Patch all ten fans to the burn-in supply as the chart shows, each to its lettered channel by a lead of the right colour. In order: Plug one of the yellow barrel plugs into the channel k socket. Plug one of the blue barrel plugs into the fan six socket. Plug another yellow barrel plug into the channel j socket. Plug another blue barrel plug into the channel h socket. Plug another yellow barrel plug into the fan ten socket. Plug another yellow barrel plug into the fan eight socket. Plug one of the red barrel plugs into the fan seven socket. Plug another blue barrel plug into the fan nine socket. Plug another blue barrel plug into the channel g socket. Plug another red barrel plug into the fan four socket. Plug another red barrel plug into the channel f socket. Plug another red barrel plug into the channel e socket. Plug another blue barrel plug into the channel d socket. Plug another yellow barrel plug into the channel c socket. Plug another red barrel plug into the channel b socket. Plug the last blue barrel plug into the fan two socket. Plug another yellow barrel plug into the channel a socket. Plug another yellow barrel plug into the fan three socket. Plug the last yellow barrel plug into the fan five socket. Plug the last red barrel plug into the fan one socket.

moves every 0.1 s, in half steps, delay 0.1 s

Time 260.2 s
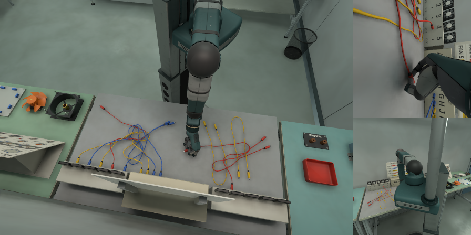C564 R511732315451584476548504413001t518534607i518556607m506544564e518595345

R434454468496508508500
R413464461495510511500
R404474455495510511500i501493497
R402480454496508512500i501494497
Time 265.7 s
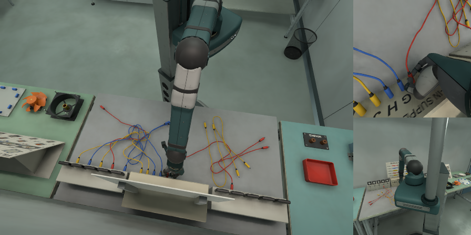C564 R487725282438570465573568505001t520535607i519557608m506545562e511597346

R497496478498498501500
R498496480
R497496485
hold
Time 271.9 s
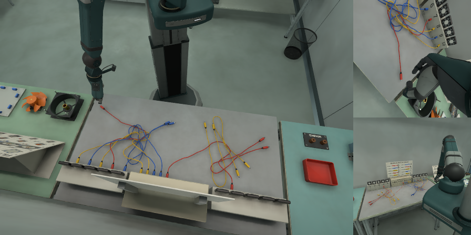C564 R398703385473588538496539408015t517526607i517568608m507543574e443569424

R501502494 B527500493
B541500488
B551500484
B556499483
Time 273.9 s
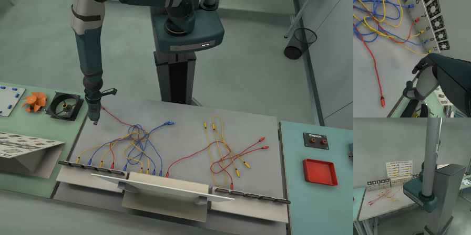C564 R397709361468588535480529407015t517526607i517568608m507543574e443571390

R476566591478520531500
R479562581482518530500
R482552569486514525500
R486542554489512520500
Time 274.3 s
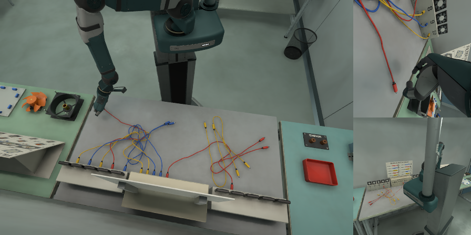C564 R392722377455585528463511408015t517526607i517568608m507543574e432585395

R489532540493508515500
R492522527497506510500
R494514516497504507500
hold
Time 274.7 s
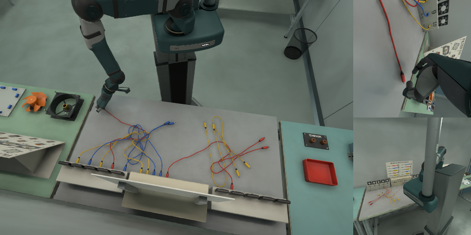C564 R390727383449582527458504409015t517526607i517568608m507543574e428592398

R500502503
hold
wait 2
R494512495
R487524492
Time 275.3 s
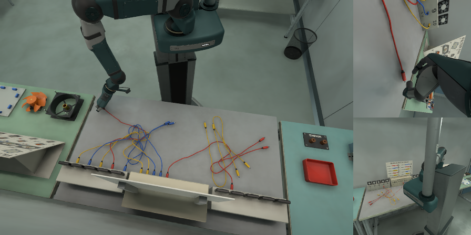C564 R390727384449582527458503409015t517526607i517568608m507543574e428593398

R488532494
R492534496
R495528496501498502500
R499518498
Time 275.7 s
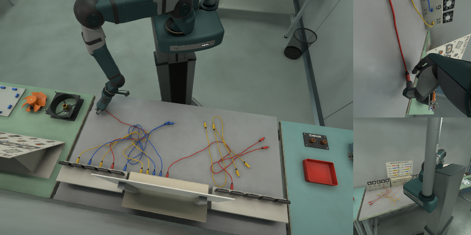C564 R387734383449582527458504409015t517526607i517568608m507543574e427599398

R502508499500500500500
hold
R502502499
Rt501505499i501495500
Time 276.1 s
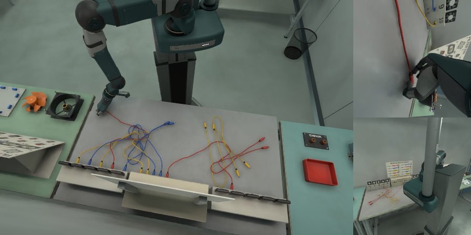C564 R387736382449581527458503409014t517526607i517567607m507543574e426601397

hold
Rt500505500
Ri500496500
Ri500496500
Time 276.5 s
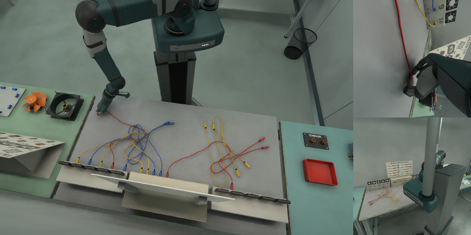C564 R387736382449582527458503409007t518531607i518562607m507543574e426601397

Rt500502500i500496501
Rt500503500i500496501
Rt500503500i500496501
R500502503t500503500i500495501
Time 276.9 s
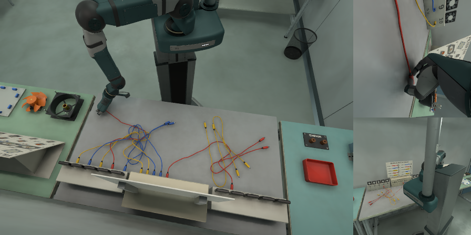C564 R387736382449581527458503409002t517533607i518558608m507543574e426601397

Rt500500498i500499499
Rt501502497i501498498m500500498
Rt501505496i501497497m500500497
Rt501505498m500500497
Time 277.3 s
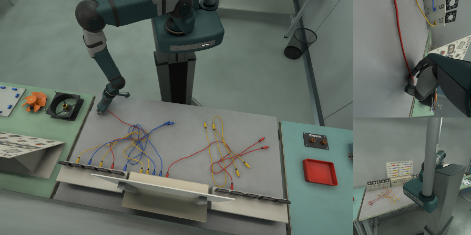C564 R387736382449581527458503409001t518534606i519557607m507544572e426601397

Rt501505498i501495499m500500497
Rm500500497
R502502499m500500497
Rt500506498m500500497
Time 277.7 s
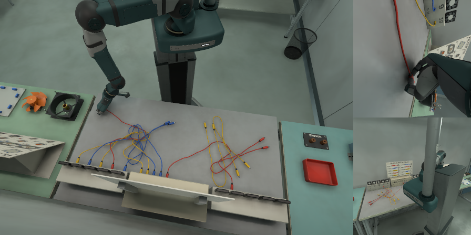C564 R387736382449581527458503409001t518534606i519557607m507544569e426601397

Rt501508496i501494497m500500497
Rt501512494i501489495m500500497
R501500502t502515492i502487493m500500497
R501486502i503487492m500501498
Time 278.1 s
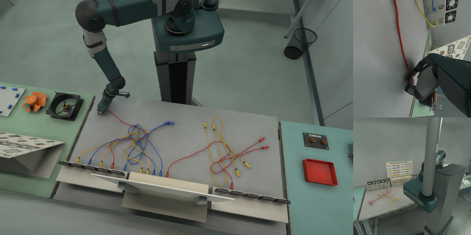C564 R387736382449582527458503409001t517534606i518557607m507544565e426601397

R503472498500498500500t502516491i503486492m500501498
R523460484500494500500t501513493i502489494
R544456469501488502500t501508496i501493497
R566464451501480502500
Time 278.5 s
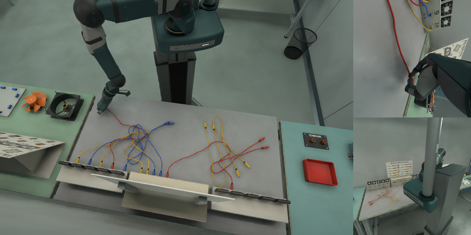C564 R392728378447581524463503407002t517534607i518556608m507545563e429594395

R581474438501476502500t502510495i502492495
R589482432501472502500t502511494i502491494
R591484431501472502500t502513493i502489493
R591486428500470503500t501514493i502488493
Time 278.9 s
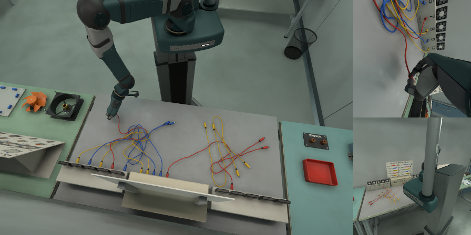C564 R408724366442580516479504402002t518534607i519556608m507545563e436590386

R591488428500470503500t502516491i503487492
R591488428500470503500i503486492
R591488428498470501500i503486491
R594490429500470500500
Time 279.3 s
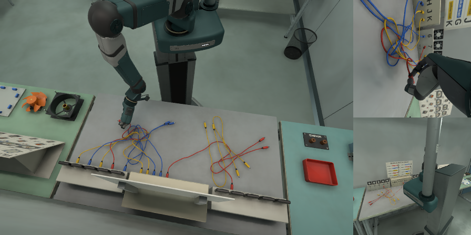C564 R427720351439579502501504400002t518534607i519556608m507545563e448588374

R596492428501468502500
R594494429500468503500
R594496429498470501500
R595498430498470501500
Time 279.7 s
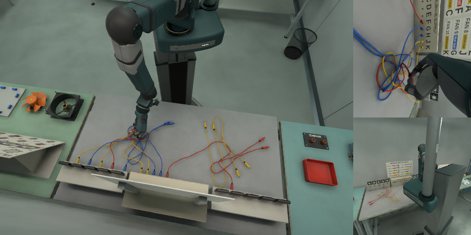C564 R449719333439578486527504404002t518534607i519556608m507545563e467586362

R596500432498470501500
R596502432498472501500
R596504432498472501500
R596504432498474501500
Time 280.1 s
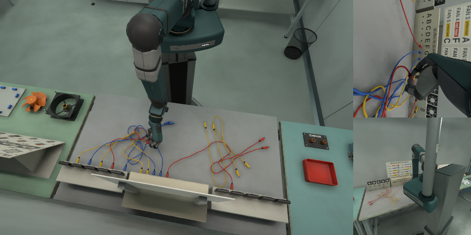C564 R466719320441577474544504411002t518534607i519556608m507545563e479586357

R596504432498474501500
R596506432498476501500
R598508434498476501500
R596510432498478501500
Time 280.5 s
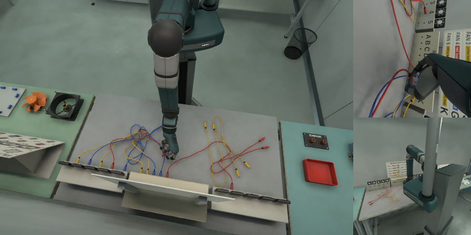C564 R488720303447576462562504422002t518534607i519556608m507545563e497589353

R591512435500478503500
R567510450508476511500
R539504465516472523500
R512502482526464533500
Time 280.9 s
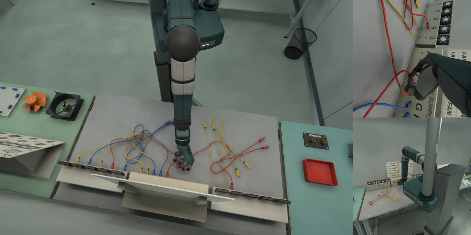C564 R502722291448573456575515435002t518534607i519556608m507545563e505592353

R493500493535460539500
R485498496538458537500
R486496498535458532500
R486498498530462525500
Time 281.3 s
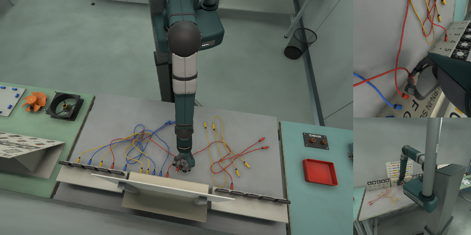C564 R500722290442569457581546464001t518534607i519556608m507545563e505589353

R485500496525470519500
R485506489518480512500
R489512481510488507500
R495514482505494504500
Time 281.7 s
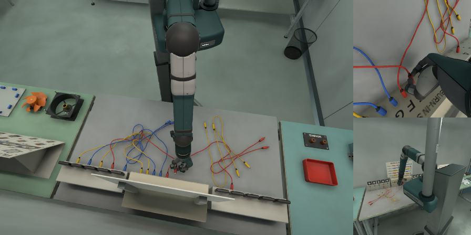C564 R497723288442569456579560490001t518534607i519556608m507545563e504590353

R497510485t501515492i503488492
Rt501510495i502492495m500501499
Rt500508496i501494496
R500500500
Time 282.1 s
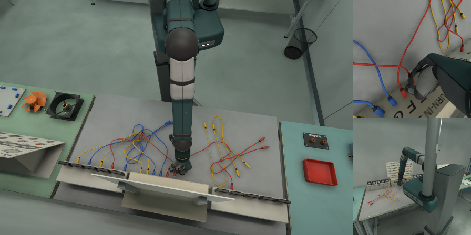C564 R497725286442569456579561492001t518534607i519556608m507545562e504593352

hold
hold
hold
hold
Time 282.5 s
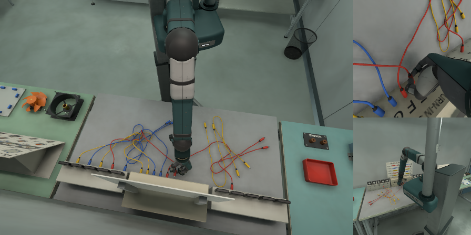C564 R496725286442569456579561492002t517535607i518557608m507546562e504593352

hold
hold
hold
R499498491502504499500
R497496482500508497500
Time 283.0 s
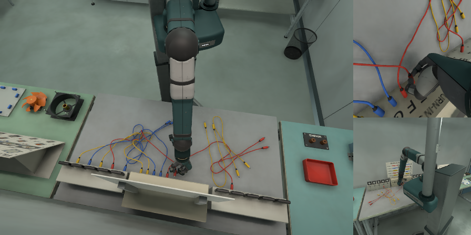C564 R497725286442569457579561492002t517534607i518557608m507546562e504594352

R497498482500506497500
R498498484
R498500487
R498500487500500500500
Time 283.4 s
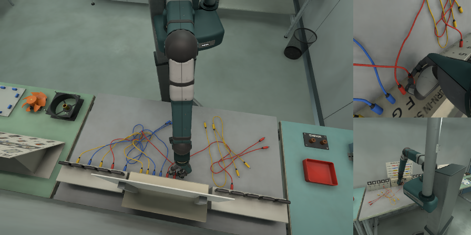C564 R496725283441570459579560489002t517534607i518557608m507546562e503595352

R498498487t501509495i502491495m500499501
R500498486t500511494i502490495
Rt500512493i502489494
Rt499514492i502488493
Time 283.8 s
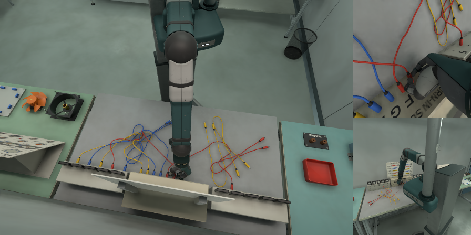C564 R496725281441570459579560489002t519534607i519556607m507545563e503596351

Rt500516491i503487492
hold
R501500494
hold
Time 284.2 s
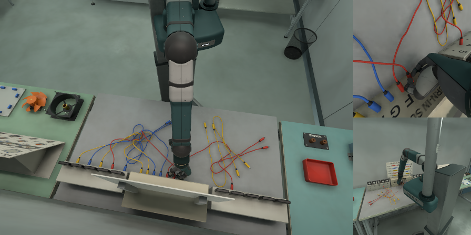C564 R496725281441570459579560489001t519534607i519556608m507545563e503596351

R501498494500500500500
R501498492504502499500
R500498490509502499500
R500496486507502500500
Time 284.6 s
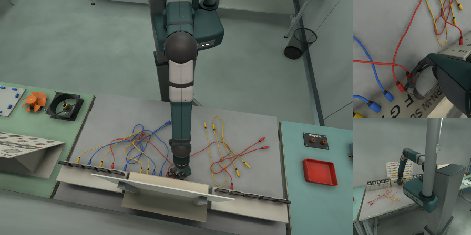C564 R496724280441571462579560490001t519534607i519556607m507545563e503597351

R497498482
R497500482
R498500484
R500500486
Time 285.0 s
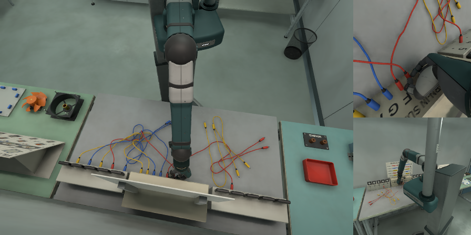C564 R495724279441572464579560491001t520534607i519555607m507545563e503598351

hold
R497502492t501510495i502492496
hold
Rt501511495i502491496
Rt501511494
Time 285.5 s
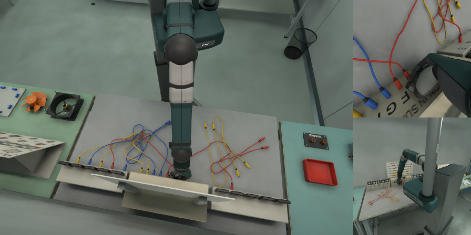C564 R496724278441572463579560491000t519540604i520551605m506544562e503598351

Rt501512494i502490495m500501500
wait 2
R498504497
R497504500
R498504504i502489494
Rt501512493
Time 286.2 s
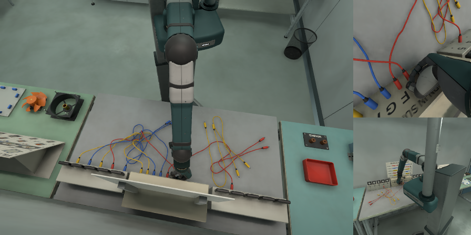C564 R496723278441572463579560491000t518541605i520550605m506545562e503598351

R498504504t501513493
hold
Rt501508496i501495497m500500502
Rt500498499i499505500m500498507
Rt500491501i498512502m500500508
